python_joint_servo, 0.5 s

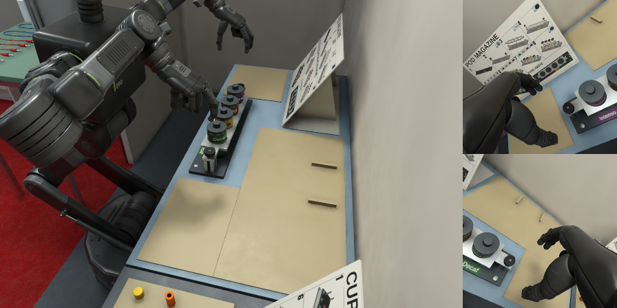R joints 119 53 -81 139 -98 94 -96, 368 -161 211, 0 0 -100, 100 0 0, 80, tips 15 -1 125, 24 95 125, 6 94 125, -10 40 66, -21 39 59. L joints 135 74 -100 139 84 -86 68, 367 254 209, 1 0 -100, -100 -4 -1, 80, tips 15 1 125, 24 -94 125, 7 -94 125, -10 -40 66, -21 -39 59. Torso joints 224. Base. Camera 630 -805 660, -19 74 -65, 97 25 0
right.servo_j([2.069, 0.933, -1.418, 2.419, -1.715, 1.646, -1.674])
right.gripper.move(0.080)
right.move_thumb(0.015, -0.001, 0.125)
right.move_index(0.024, 0.095, 0.125)
right.move_middle(0.006, 0.094, 0.125)
right.move_ring(-0.010, 0.040, 0.066)
right.move_little(-0.021, 0.039, 0.059)
left.servo_j([2.358, 1.285, -1.737, 2.432, 1.460, -1.495, 1.185])
left.gripper.move(0.080)
left.move_thumb(0.015, 0.001, 0.125)
left.move_index(0.024, -0.094, 0.125)
left.move_middle(0.007, -0.094, 0.125)
left.move_ring(-0.010, -0.040, 0.066)
left.move_little(-0.021, -0.039, 0.059)
torso.move(0.224)
base.move(0.000, 0.000, 0.000)

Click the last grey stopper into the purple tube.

right.servo_j([2.069, 0.932, -1.418, 2.420, -1.715, 1.648, -1.673])
right.gripper.move(0.081)
right.move_thumb(0.015, -0.001, 0.124)
left.servo_j([2.360, 1.320, -1.729, 2.426, 1.477, -1.487, 1.119])
left.move_thumb(0.015, 0.000, 0.125)
left.move_middle(0.007, -0.095, 0.125)
